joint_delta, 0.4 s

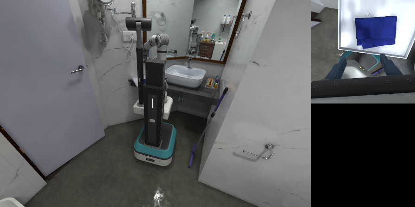R joints -44 -3 118 0 65 -7, 325 255 924, 0 0 -100, 77 -64 0, 80. Torso joints 299. Base. Camera -1059 -243 1434, 80 20 -56, 27 -96 3

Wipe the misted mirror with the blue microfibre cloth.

R497499500499501503500 B532501480
